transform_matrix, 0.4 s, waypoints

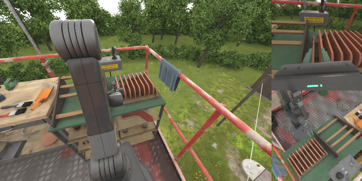R 512 -183 188, 90 -23 -37, -19 -97 12, 30. Base. Camera -95 -40 693, 67 -36 -65, -47 -88 0
matrix: 0.391 -0.193 0.900 0.512 0.041 -0.973 -0.226 -0.183 0.919 0.125 -0.373 0.188; gripper: 0.030
base: 0.000 0.000 0.000

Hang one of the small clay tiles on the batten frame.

matrix: 0.377 -0.201 0.904 0.459 -0.059 -0.979 -0.193 -0.203 0.924 0.019 -0.381 0.111
